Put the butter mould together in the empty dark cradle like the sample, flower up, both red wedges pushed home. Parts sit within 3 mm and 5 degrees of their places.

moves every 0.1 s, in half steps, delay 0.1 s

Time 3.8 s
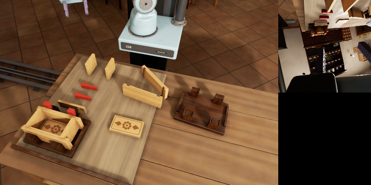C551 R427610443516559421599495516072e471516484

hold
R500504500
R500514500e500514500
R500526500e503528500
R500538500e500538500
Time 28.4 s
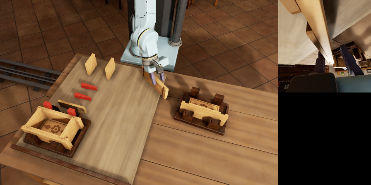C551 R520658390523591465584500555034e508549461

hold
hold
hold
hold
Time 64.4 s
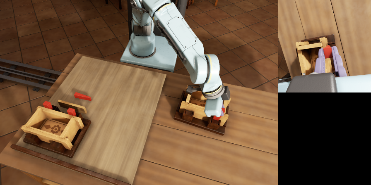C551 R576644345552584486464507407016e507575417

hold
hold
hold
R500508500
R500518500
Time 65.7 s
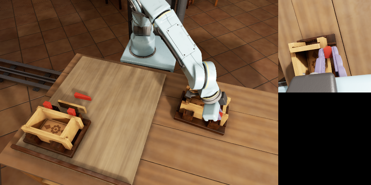C551 R577651346552584485463506407016e507576415

R498508499
R498504499
R498502499
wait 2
R498502499502500501510
R498502499502500501509
hold
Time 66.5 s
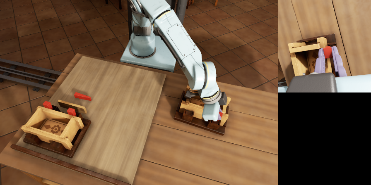C551 R577651346552584485463507407019e507576415

R498500499500498500500
hold
hold
R500498500
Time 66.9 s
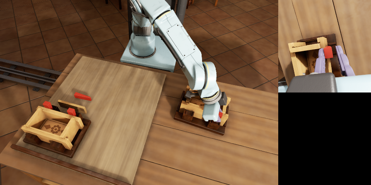C551 R577651346552584486464507407025e507577415

R500492503
R500476503
R500458503
R496430502502504501500
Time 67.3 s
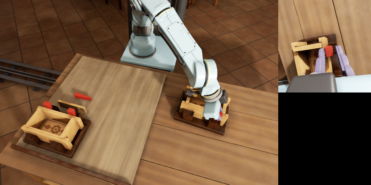C551 R577646346552584486464507407025e507574417

R485412503502510504500
R450430509505526512500
R415464516511544520500
R399488519514554523500
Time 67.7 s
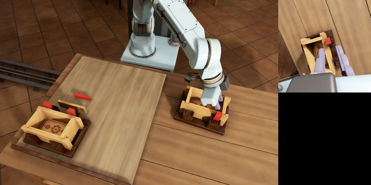C551 R566632348541589481446507416025e508565428

R395498521517556523500
R397504522521556521500
R395506523523556520500
R395508523525556517500
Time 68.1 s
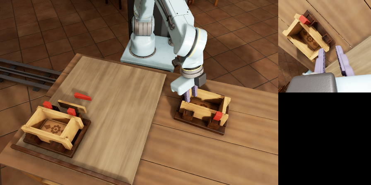C551 R544632353518597482415506447025e510559437

R397510525527556515500
R398512526528554511500
R400512527528554508500
R400514525530556505500
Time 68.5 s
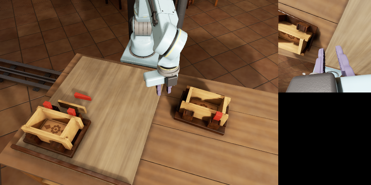C551 R521634359506600497401505487025e507559438

R403514524531556503500
R401514526530554499500
R403514527530554496500
R407514525528554492500
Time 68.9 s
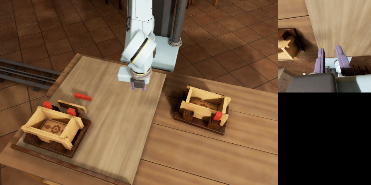C551 R500637364509598517405504530025e501562434

R407514523528556489500
R408514524526554485500
R408514524524554484500
R410514522523554483500
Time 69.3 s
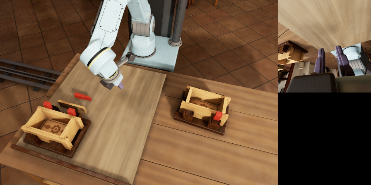C551 R480639370529592528425503567025e490566429

R409516520520554480500
R411518518517554477500
R411516518515554476500
R411518518512554474500
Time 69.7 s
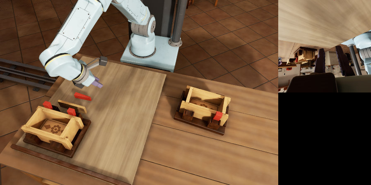C551 R460643374554581523460501592025e474573427

R409518517508554472500
R408520515506554471500
R409522514504554471500
R410524512499554473500
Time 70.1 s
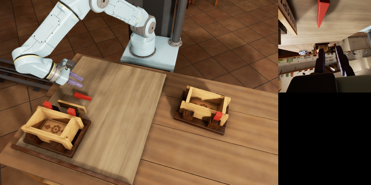C551 R440647377575566499500501600025e457582429

R413526512498550475500
R433530508497538479500
R456528505496526486500
R480516501
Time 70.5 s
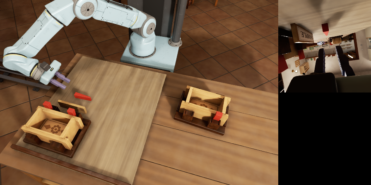C551 R425653379581554475530500595025e446590432

R493504502500504500500
hold
R503500500500500500500
hold
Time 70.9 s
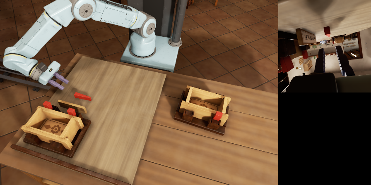C551 R424654379580553473532500595025e445590432

hold
hold
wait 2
R515518495500500500509
R529534491500498500500e517506477
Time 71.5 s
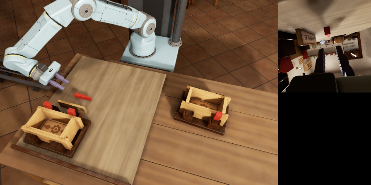C551 R426655379580553473532500595026e446590432

R535544490
R532544491
R529540494
R525534495
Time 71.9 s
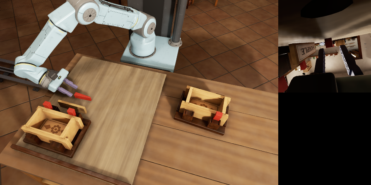C551 R433665377581553474531500595034e449592427

R516522500
R507510501
R504502501
hold
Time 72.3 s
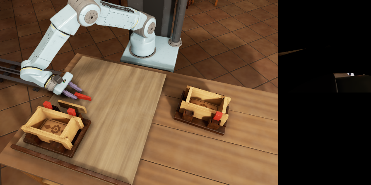C551 R435667377581553474531500595033e450592426

hold
R501502498
R501502498500500500467
hold
hold
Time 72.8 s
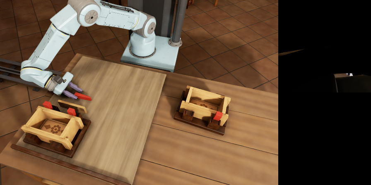C551 R435667377581553474531499595023e450592426

hold
hold
hold
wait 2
R500480500
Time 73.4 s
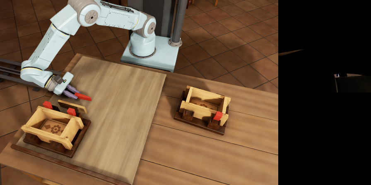C551 R435667377581553474531499595016e450592425

R504456498499498502500
R525440498501480511500
R552440495504462520500
R569450493503452527500
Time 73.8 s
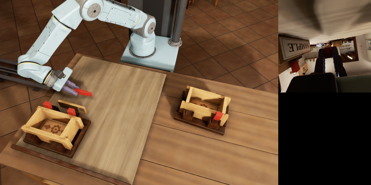C551 R441656376579560486517501599016e457585427

R572462493501446530500
R570472492496444529500
R573474489495442527500
R570478489492444528500
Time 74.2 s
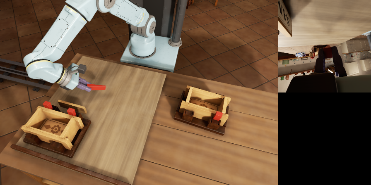C551 R457649374564576515475502597016e471577425

R571478488489444528500
R571480488485444527500
R571482485482444524500
R568482485479444521500
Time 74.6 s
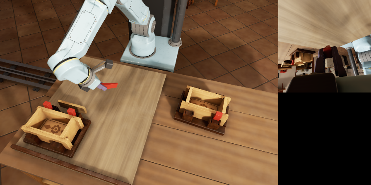C551 R472645372538588528436502577016e485570426

R571482482477444520500
R571482482476444516500
R569484481475444513500
R572484480472444511500
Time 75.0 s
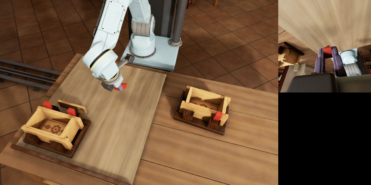C551 R488641368514596522409504542016e497564431

R576484479472444508500
R574484479470444504500
R574486479470444501500
R576486479470444498500
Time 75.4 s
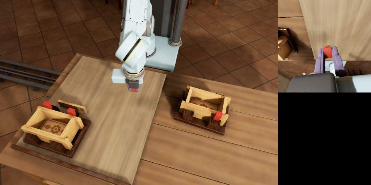C551 R504638363505600504400505499016e503559438

R579488478470446495500
R579488478471444491500
R581488480474444488500
R579490481475444486500
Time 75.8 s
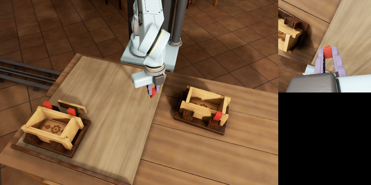C551 R522635358513598486410506457016e505557442

R581490483476444482500
R582492481479444479500
R582496481481444476500
R581502485482446474500
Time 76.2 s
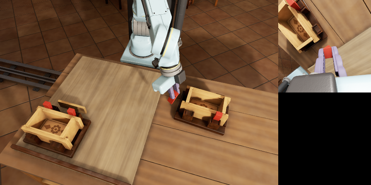C551 R540633354535592480437507422016e502559439

R574508487487450475500
R550522491492466482500
R524534494498484490500
R506526500501494496500
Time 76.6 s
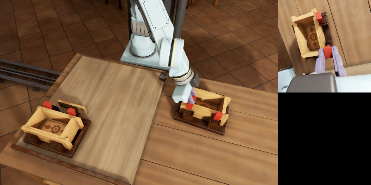C551 R551638352551585485461507408016e498564431

hold
hold
hold
hold
hold
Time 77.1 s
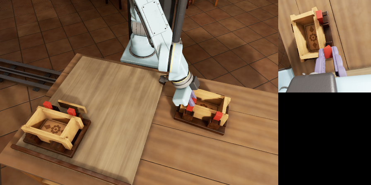C551 R551639352551585486462508408016e497565430

R498500499
hold
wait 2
R505506510498500499500
R510512516498498499500
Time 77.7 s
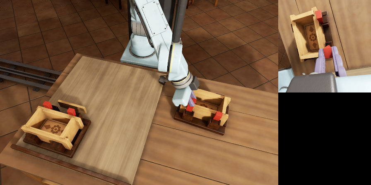C551 R552640353552584485462508408016e497564431

R509516511
R505522504
R502522501
R502520501
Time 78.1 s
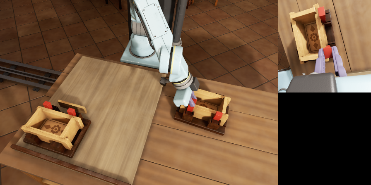C551 R553644354552584486462507408016e497565430

R502512501
hold
hold
hold
R500508500
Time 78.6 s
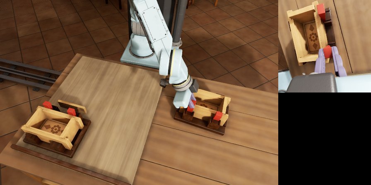C551 R553645355552584486462507408016e497565429

R500516500
R500520500
R502520501498498499500
R502518501
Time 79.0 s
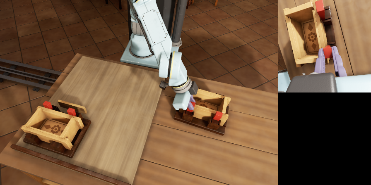C551 R553649355552584485463507407016e496567428

R499516502500500500500
R500514500
R498514499
R498514499
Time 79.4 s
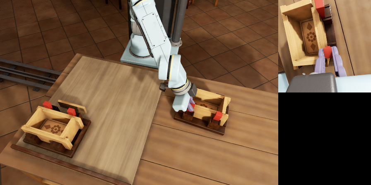C551 R553651355552584485463507407015e495567427

hold
hold
R498508499
R498504499
R498502499
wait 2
R498502499502500501510
R498502499502500501509
hold
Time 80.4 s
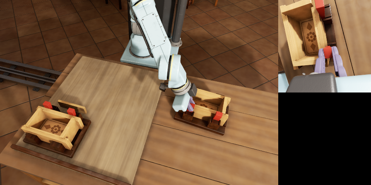C551 R553651355552584485463507407016e496567427

hold
hold
hold
hold
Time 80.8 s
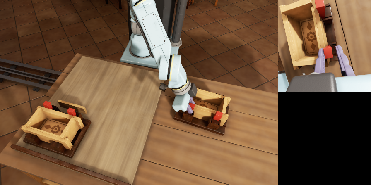C551 R553651355552584486463507407025e496567427

hold
R500498500
R500492503
R500472503
R499452504
R496432517
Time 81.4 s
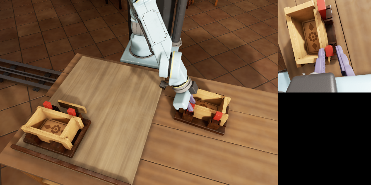C551 R553645356552584486463507407025e496565430

R488420535e507458562
R482426558e506452579
R476442577
R471460589
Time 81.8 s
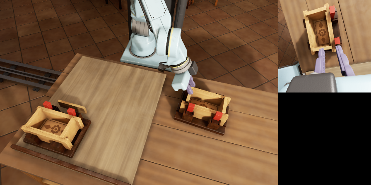C551 R549630367552584485463507408025e497555446

R470472596
R471482599
R469490595
R475496578
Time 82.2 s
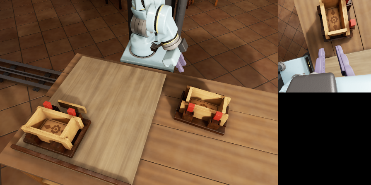C551 R543625388552584485462507408025e502547469

R482500558
R491502529
hold
hold
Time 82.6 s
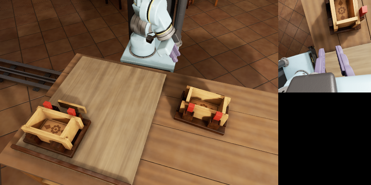C551 R540625396552584485463507408025e507546477

hold
hold
hold
hold
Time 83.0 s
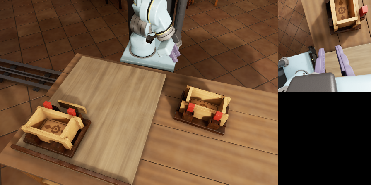C551 R540625396552584485463507407025e507546477

hold
hold
hold
hold
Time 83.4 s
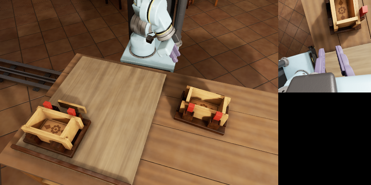C551 R540625396552584485463507407025e507546477

done
